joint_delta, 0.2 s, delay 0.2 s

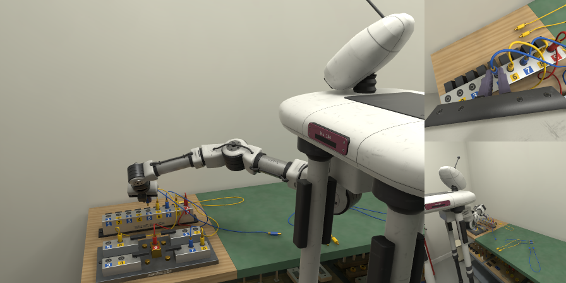R joints -30 99 -117 51 72 -80 100, 789 508 127, 64 -16 -75, -25 -97 0, 13. Torso joints 667. Base. Camera -588 589 774, 93 -24 -29, -26 -96 -2

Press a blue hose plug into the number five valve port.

R498491499496494504503487 B500500500
